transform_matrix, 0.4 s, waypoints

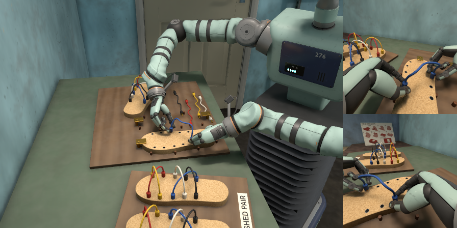R 510 -272 51, -10 70 -71, 99 13 -1, 6, tips 13 26 105, 13 53 106, 6 35 60. L 505 -175 51, -1 -76 -65, -100 3 -2, 5, tips 14 -26 104, 13 -52 105, 6 -37 56. Base. Camera 1087 258 632, -62 -56 -56, -67 74 0
right matrix: -0.085 0.991 -0.104 0.510 0.702 0.134 0.700 -0.272 0.707 -0.014 -0.707 0.051; gripper: 0.006; thumb: 0.013 0.026 0.105; index: 0.013 0.053 0.106; middle: 0.006 0.035 0.060
left matrix: -0.038 -0.999 -0.012 0.505 -0.649 0.034 -0.760 -0.175 0.760 -0.021 -0.650 0.051; gripper: 0.005; thumb: 0.014 -0.026 0.104; index: 0.013 -0.052 0.105; middle: 0.006 -0.037 0.056
base: 0.000 0.000 0.000

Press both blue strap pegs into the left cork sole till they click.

right matrix: -0.085 0.991 -0.104 0.512 0.702 0.134 0.700 -0.269 0.707 -0.014 -0.707 0.062; gripper: 0.000; thumb: 0.012 0.030 0.104; index: 0.014 0.043 0.105; middle: 0.005 0.037 0.063
left matrix: -0.037 -0.999 -0.012 0.506 -0.649 0.034 -0.760 -0.177 0.760 -0.020 -0.650 0.063; gripper: 0.000; thumb: 0.013 -0.034 0.105; index: 0.014 -0.045 0.105; middle: 0.005 -0.037 0.063
